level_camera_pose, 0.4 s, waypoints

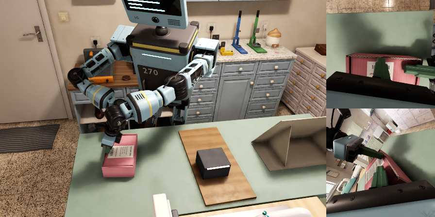R -224 792 873, -1 20 -98, -76 63 14, 0. L -238 792 792, -26 96 5, 13 -2 99, 0. Base. Camera 870, 1 57 82, 100 -2 0
R444698468499520402424563514000 L441698448474596505513498599000 B500500500

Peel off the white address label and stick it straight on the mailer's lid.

R444700469499522402424563515001 L447699448474597504513499599000
